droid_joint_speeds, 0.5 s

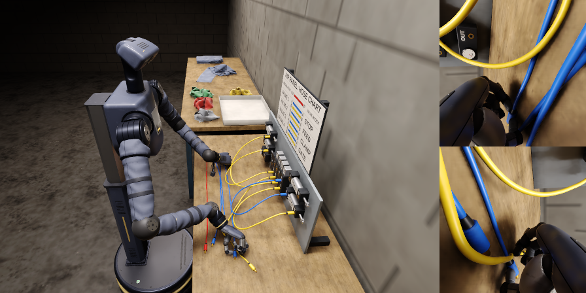R joints 9 47 -48 97 -18 -72 46, 456 -409 4, 0 -68 -73, 100 -2 2, 12, tips 17 27 106, 18 64 107, 7 43 74, -10 40 66, -21 39 60. L joints 20 29 -62 94 -22 -91 46, 462 248 2, -1 68 -73, -100 -1 0, 3, tips 17 -34 107, 18 -60 108, 6 -43 74, -10 -40 66, -21 -39 60. Torso joints 784. Base. Camera 320 -1067 989, 7 84 -54, 100 -7 1

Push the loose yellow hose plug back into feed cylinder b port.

[0.00, 0.00, 0.00, 0.00, 0.00, 0.00, 0.00, 1.00, 0.005, 0.050, -0.022, 0.009, -0.038, -0.025, 0.000, 0.000, -0.010, 0.000, 0.000, -0.008, 0.001, 0.003, -0.009, 0.00, 0.00, 0.00, 0.00, 0.00, 0.00, 0.00, 0.99, 0.006, -0.040, -0.029, 0.009, 0.038, -0.028, 0.000, 0.000, -0.007, 0.000, 0.000, -0.006, 0.002, 0.000, -0.007, -0.001, 0.000, 0.000, 0.000]
